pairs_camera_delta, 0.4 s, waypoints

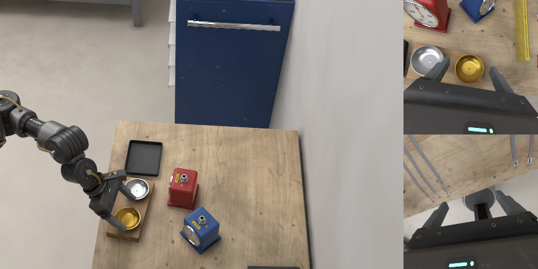R -263 542 1267, -4 62 78, -19 76 -62, 110. L -215 221 1643, 53 61 59, -19 76 -62, 91. Camera 1508, 4 -62 -78

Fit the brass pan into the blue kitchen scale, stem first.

R: position x=+0 y=+0 z=+0 | L: position x=+0 y=+19 z=+23
